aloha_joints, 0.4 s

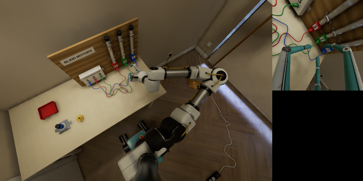R joints 137 79 -114 140 -127 70 -49, 570 -275 166, 82 -4 -57, 25 -88 41, 54, tips 0 -34 199, 29 17 199, -29 17 199. Torso joints 220. Camera 171 -40 915, 30 -20 -93, -56 -83 0
[2.393, 1.379, -1.984, 2.442, -2.210, 1.218, -0.863, 0.31, 0.000, -0.034, 0.199, 0.029, 0.017, 0.199, -0.029, 0.017, 0.199, 0.220]

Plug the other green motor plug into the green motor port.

done
